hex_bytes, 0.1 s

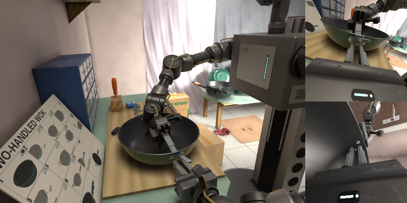R 53 399 529, 35 32 -88, 2 -94 -33, 12. L 67 415 495, -36 2 93, 93 0 36, 14. Base. Camera 475, -2 36 93, 100 5 0

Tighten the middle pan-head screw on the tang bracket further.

800800800800800800E35800800800800800800DF9800800800
